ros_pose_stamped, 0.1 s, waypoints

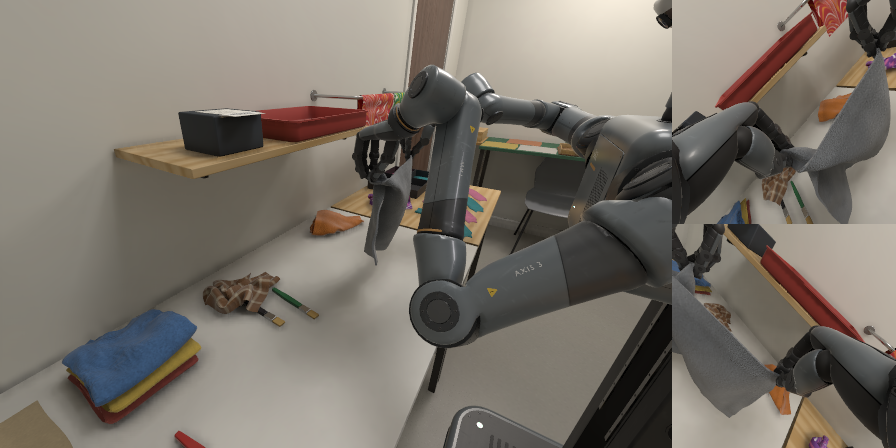R 527 -168 1128, 20 6 -98, 92 33 21, 0, tips 15 42 123, 24 52 125, 6 47 122, -13 47 121. L 531 77 1130, 19 -7 -98, -91 35 -21, 0, tips 13 -36 123, 24 -51 125, 6 -51 125, -13 -47 121. Base. Camera 260 689 1317, 46 -77 -43, -85 -52 2
right_pose: {position: {x: 0.5269, y: -0.1675, z: 1.1278}, orientation: {x: 0.573, y: 0.813, z: 0.083, w: 0.066}}
right_gripper: {position: 0.0000}
right_thumb: {thumb_x: 0.0146, thumb_y: 0.0415, thumb_z: 0.1232}
right_index: {index_x: 0.0239, index_y: 0.0519, index_z: 0.1254}
right_middle: {middle_x: 0.0056, middle_y: 0.0471, middle_z: 0.1223}
right_ring: {ring_x: -0.0126, ring_y: 0.0474, ring_z: 0.1209}
left_pose: {position: {x: 0.5306, y: 0.0774, z: 1.1298}, orientation: {x: -0.564, y: 0.819, z: -0.084, w: 0.061}}
left_gripper: {position: 0.0000}
left_thumb: {thumb_x: 0.0134, thumb_y: -0.0358, thumb_z: 0.1231}
left_index: {index_x: 0.0238, index_y: -0.0507, index_z: 0.1250}
left_middle: {middle_x: 0.0056, middle_y: -0.0507, middle_z: 0.1249}
left_ring: {ring_x: -0.0126, ring_y: -0.0472, ring_z: 0.1206}
base: {forward: 0.0000, left: 0.0000, turn_left: 0.000}

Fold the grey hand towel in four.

right_pose: {position: {x: 0.5276, y: -0.1690, z: 1.1256}, orientation: {x: 0.573, y: 0.812, z: 0.083, w: 0.066}}
right_thumb: {thumb_x: 0.0235, thumb_y: 0.0811, thumb_z: 0.0988}
right_index: {index_x: 0.0218, index_y: 0.0243, index_z: 0.1111}
right_middle: {middle_x: 0.0056, middle_y: 0.0390, middle_z: 0.1173}
right_ring: {ring_x: -0.0131, ring_y: 0.0480, ring_z: 0.1209}
left_pose: {position: {x: 0.5312, y: 0.0805, z: 1.1270}, orientation: {x: -0.599, y: 0.794, z: -0.083, w: 0.066}}
left_thumb: {thumb_x: 0.0225, thumb_y: -0.0759, thumb_z: 0.1006}
left_index: {index_x: 0.0217, index_y: -0.0245, index_z: 0.1106}
left_middle: {middle_x: 0.0056, middle_y: -0.0373, middle_z: 0.1173}
left_ring: {ring_x: -0.0126, ring_y: -0.0471, ring_z: 0.1206}
base: {forward: -0.0004, left: 0.0000, turn_left: 0.000}
